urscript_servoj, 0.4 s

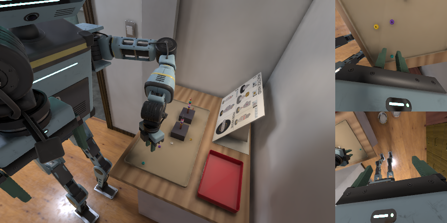R joints 121 42 -73 100 110 -115 64, 416 -221 402, 0 0 -100, 0 -100 0, 110. L joints 108 29 -113 106 90 -69 144, 425 115 82, -1 -1 -100, 93 -37 0, 26. Torso joints 496. Base. Camera 655 -287 710, -29 69 -66, 88 46 9
servoj([2.1137, 0.7405, -1.2825, 1.7481, 1.9216, -2.0079, 1.1217]) # right
rq_move(0) # right
servoj([1.8934, 0.5032, -1.9656, 1.8448, 1.5704, -1.2085, 2.5186]) # left
rq_move(194) # left
set_torso([0.496])
set_base([0.000, 0.000, 0.0000])

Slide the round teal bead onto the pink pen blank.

servoj([2.1139, 0.7397, -1.2824, 1.7485, 1.9222, -2.0075, 1.1231]) # right
servoj([1.7914, 0.3686, -1.9679, 1.7438, 1.5069, -1.1660, 2.7931]) # left
